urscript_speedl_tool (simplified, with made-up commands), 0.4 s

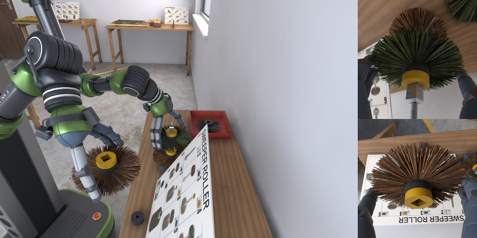R -144 328 321, 37 93 0, -2 0 100, 126, tips 0 -76 145, 12 76 146, -12 75 146. L -14 461 607, 31 92 -24, 62 0 79, 126, tips 0 74 145, 12 -75 145, -12 -75 145. Base. Camera 601, 2 54 84, 100 -3 0

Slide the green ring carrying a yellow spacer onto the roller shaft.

right: speedl(in_tool([0.000, 0.000, 0.000, 0.00, 0.00, 0.00]), a=5)
right: rq_move(14)
right: set_thumb([0.000, 0.000, 0.000])
right: set_index([0.000, 0.000, 0.000])
right: set_middle([0.000, 0.000, 0.000])
left: speedl(in_tool([0.033, 0.000, 0.076, 0.00, 0.00, 0.00]), a=5)
left: rq_move(18)
left: set_thumb([0.000, 0.000, 0.000])
left: set_index([0.000, 0.000, 0.000])
left: set_middle([0.000, 0.000, 0.000])
set_base([0.000, 0.000, 0.000])
